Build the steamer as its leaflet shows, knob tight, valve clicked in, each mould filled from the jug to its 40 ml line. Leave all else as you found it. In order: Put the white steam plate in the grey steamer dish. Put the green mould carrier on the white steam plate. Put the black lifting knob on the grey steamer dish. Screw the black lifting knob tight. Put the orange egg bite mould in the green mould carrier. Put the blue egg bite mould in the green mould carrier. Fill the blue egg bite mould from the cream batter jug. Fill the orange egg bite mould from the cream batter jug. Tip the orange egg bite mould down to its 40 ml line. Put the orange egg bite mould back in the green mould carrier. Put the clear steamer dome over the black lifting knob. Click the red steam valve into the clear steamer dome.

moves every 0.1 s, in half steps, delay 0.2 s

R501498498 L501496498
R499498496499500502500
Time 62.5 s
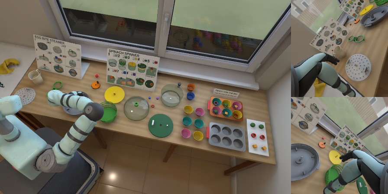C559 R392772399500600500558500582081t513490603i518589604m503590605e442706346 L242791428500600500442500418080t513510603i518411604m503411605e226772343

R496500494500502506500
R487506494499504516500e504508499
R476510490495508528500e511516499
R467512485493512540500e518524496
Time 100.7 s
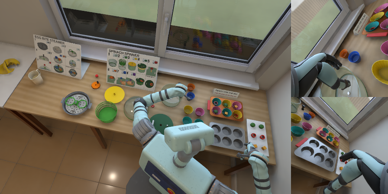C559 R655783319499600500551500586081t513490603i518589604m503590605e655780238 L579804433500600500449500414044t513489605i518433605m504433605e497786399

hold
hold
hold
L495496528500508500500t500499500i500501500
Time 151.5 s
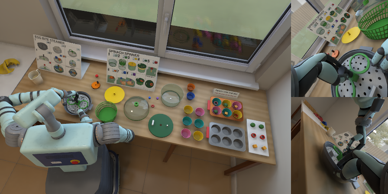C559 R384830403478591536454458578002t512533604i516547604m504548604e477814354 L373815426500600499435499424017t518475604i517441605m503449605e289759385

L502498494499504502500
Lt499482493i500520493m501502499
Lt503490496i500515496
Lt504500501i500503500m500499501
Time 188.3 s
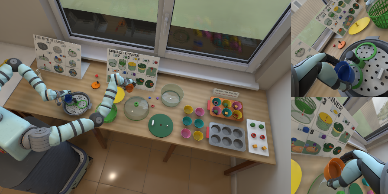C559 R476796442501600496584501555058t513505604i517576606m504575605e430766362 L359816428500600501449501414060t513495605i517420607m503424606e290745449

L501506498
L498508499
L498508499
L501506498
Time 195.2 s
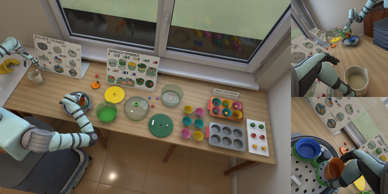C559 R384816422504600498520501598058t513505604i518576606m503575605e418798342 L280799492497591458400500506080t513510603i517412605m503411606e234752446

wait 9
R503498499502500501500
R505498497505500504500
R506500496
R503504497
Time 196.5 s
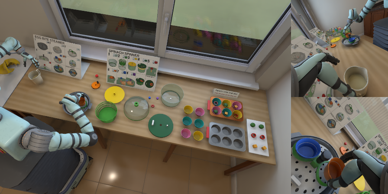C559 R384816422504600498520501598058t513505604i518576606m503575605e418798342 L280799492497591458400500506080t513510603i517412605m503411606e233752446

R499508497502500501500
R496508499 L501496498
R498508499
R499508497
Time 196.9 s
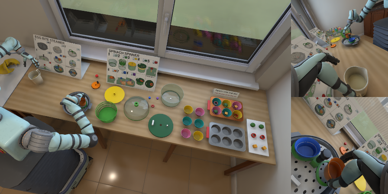C559 R385818422502600501520499598058t513505604i518576606m503575605e418798340 L280799492497591458400500506080t513510603i517412605m503411606e233752446

R499508497
R499508497
R499508497
R496508499
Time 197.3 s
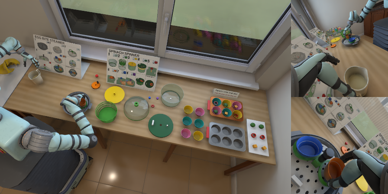C559 R384820422502600501520499598058t513505604i518576606m503575605e417799339 L280799492497591458400500506080t513510603i517412605m503411606e234752446

R496508499
R499508497
R499508497
R501506498
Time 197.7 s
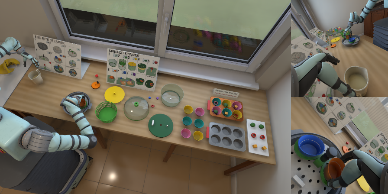C559 R384822422502600501520499598058t513505604i518576606m503575605e417800339 L280799492497591458400500506080t513510603i517412605m503411606e234752446

R501504498
R501504498
R501502498
R501502496
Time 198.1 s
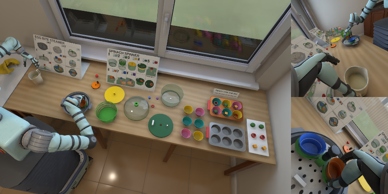C559 R383824422502600501520499598058t513505604i518576606m503575605e416800338 L280799492497591458400500506080t513510603i517412605m503411606e234752446

hold
hold
hold
hold
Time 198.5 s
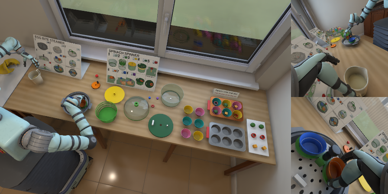C559 R384825422502600501520499598058t513505604i518576605m503575605e416800338 L280799492497591458400500506080t513510603i517412605m503411606e234752446

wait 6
Rt500505500i500497500m500497500
Rt500501500i500499500m500499500
Rt500499500i500501500m500501500
Rt500499500i500502500m500502500
Rt500498500i500503500m500503500
Rt500497500i500503500m500503500
Rt500491500i500507500m500508500
Rt500491500i500507500m500511500
Ri500503500m500507500
Rm500502500
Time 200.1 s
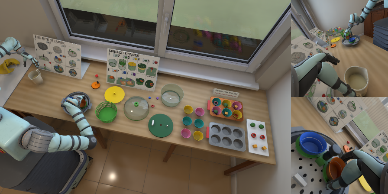C559 R384825422502600501520499598072t513498604i518583605m503582605e416800338 L280799492497591458400500506080t513510603i517412605m503411606e234752446

Rm500498500
hold
Rm500499500
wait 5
R503498497
hold
hold
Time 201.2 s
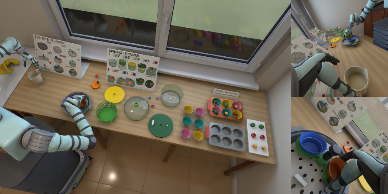C559 R384825422502600501520499598078t513494604i518584606m503585605e416800337 L280799492497591458400500506080t513510603i517412605m503411606e234752446

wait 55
Lt500501500i500497499
Lt500507497i500491495m500495497
Lt498514493i500484491m500488493
Lt499516489i500483489m500483489
Lt498513489i500484488m500487491
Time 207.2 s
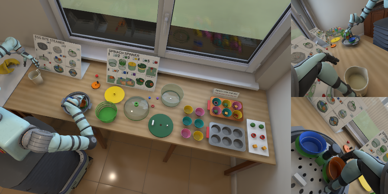C559 R384825422502600501520499598078t513494604i518584606m503585605e416800337 L280799492497591458400500506080t513515602i517408603m503408604e234752446

Lt498508492i500491491m500490491
Li501494493
Lt502502498
Li500500499m501500500
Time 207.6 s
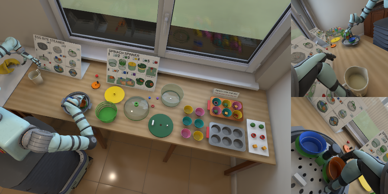C559 R384825422502600501520499598078t513494604i518584606m503585605e416800337 L280799492497591458400500506080t511530590i517392593m503391592e234752446

L501508490500498500500t502495505i500510508m501506506
L501524479500494500500t501490509i500511509m500511510e481524487
L498534474500492500500t500489508i500508506m500511508e475534481
L498536474501492498500t500492505i500505503m500506504e479536482
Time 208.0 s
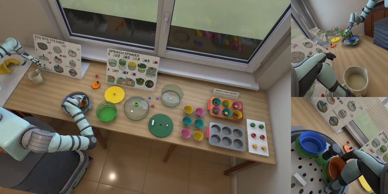C559 R384825422502600501520499598078t513494604i518584606m503585605e416800337 L280801491498591458400500504080t513528592i518396595m504393594e233753446

L499534477t500498502i500505502m500502500e486530485
L500530481500498500500t500492503i500513505m500506501
R501498498 L501528484t500503498i500500501m500501501
L502528482t500501500i500496499
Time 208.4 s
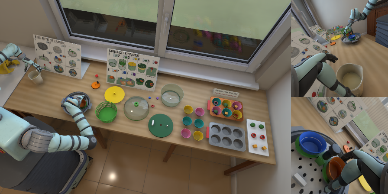C559 R384825422502600501520499598078t513494604i518584606m503585605e416800337 L280809486500591458400500500080t513519599i518404600m504402600e227760441

L502528482t500492503i500503501m500502501
L501526484t500499500i500498499m500499500
L500516487t500502499m500499500
L500504494
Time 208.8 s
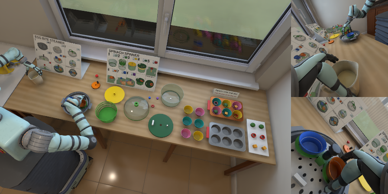C559 R384825422502600501520499598078t513494604i518584606m503585605e416800337 L280816483500591458400500499080t513515601i518407602m504404601e226763440

hold
Lt500500499i500501500m500501500
Lt500493503i500508504m500506503
Lt500495503i500507504m500505503
Lt500497502i500506503m500505503
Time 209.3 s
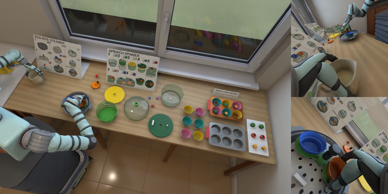C559 R384825422502600501520499598078t513494604i518584606m503585605e416800337 L280818482500591458400500499080t513518599i518403600m504403601e225764439

Lt500497501m500505502
Lt500498500i500501500m500505501
Lm500505501
Lt500501499m500506500
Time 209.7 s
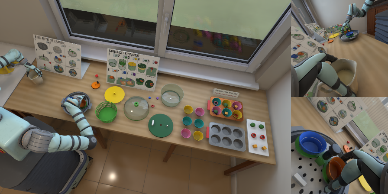C559 R384825422502600501520499598078t513494604i518584606m503585605e416800337 L280818482500591458400500499080t513514602i518409604m504409605e225764439

Lt500502499i500499500m500505500
Lm500505500
Lt500494502i500505502
Lt500476504i499517504m500509500
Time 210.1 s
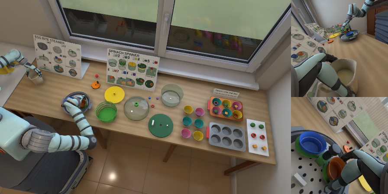C559 R384825422502600501520499598078t513494604i518584606m503585605e416800337 L280818482500591458400500499080t513513601i518408603m504416605e225764439

Lt501461502i499527504m500514500
Lt501460499i499527502m500515499
Lt502460499i499526502m500519498
Lt502458499i499526503m500520498
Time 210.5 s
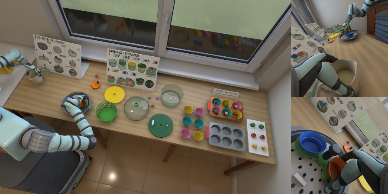C559 R384825422502600501520499598078t513494604i518584606m503585605e416800337 L280818482500591458400500499077t513506603i518415605m504418605e225764439

hold
hold
hold
R501492498 L502496494
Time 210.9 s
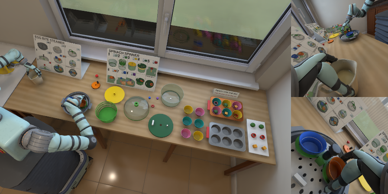C559 R384825422502600501520499598078t513494604i518584606m503585605e416800337 L280817482500591458400500499078t513507603i518414605m503419605e225764439

R504472495 L506474494
R511450491 L516450491
R540448475499500502500 L541444478504502499500
R567456457 L569450464506504500500t501458499i499530503m501520498
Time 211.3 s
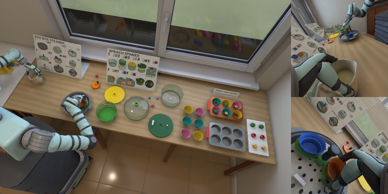C559 R384823422502600501520499598078t513494604i518584606m503585605e417800338 L280816482500590457400500499078t513507604i518413605m503418605e225763439

R583462448499500502500 L584458459506504500500
R587466447 L586466457507504498500
R584470450 L586470457507504498500
R577470452497500501500 L586470459505506497500
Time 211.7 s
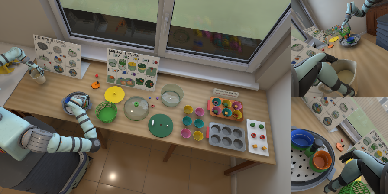C559 R397813415501600500520499598078t513494604i518584606m503585605e426793329 L293806476499592461400500502078t513507604i518413605m503418605e224760440

R561476462 L584474459505506497500
R543482472 L584478457506504500500
R522490484 L586480457506504500500
L586484457507504498500
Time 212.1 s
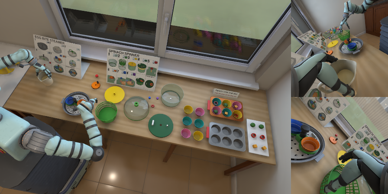C559 R413807405500600500519500598078t513494604i518584606m503585605e433783315 L312801467498594465400500506078t512507604i518413605m503418606e231761443

R501498498 L586490457508504496500
L586492457505504497500
L586492457507504498500
L586494457507506498500
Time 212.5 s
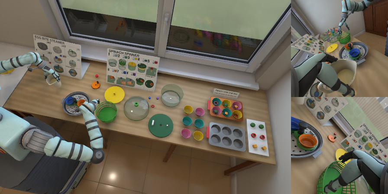C559 R416806403500600499520501598078t513494604i518584606m503585605e434781312 L334799457497595470400500510078t512507604i518413605m503418606e246763448

L586494457507506498500
L584494459509504497500
L572496463512502496500
L555498468518502496500
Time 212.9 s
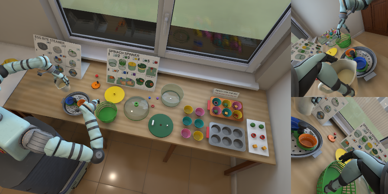C559 R416806403500600499520501598078t513494604i518584606m503585605e434781312 L351799449497597474401500513078t512507604i518413605m503418606e259764450

L530502480527502494500t500458499m501520498
L508502488532500492500
L497504491535500491500
L494506492534500493500
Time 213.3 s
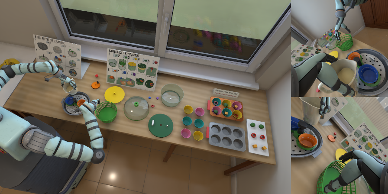C559 R417806403500600499520501598078t513494604i518584606m503585605e434781312 L364800443499600491401501515078t512507604i518413605m504418606e269764450

L494508492534500493500
L497510491534500493500
L496510492527500494500
L496506494520500496500
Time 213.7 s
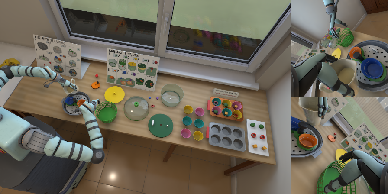C559 R416806403500600499520501598078t513494604i518584606m503585605e434781312 L364802442505599514401503516078t512507604i518413605m504418606e267766449

hold
L497496497504502499500
hold
hold
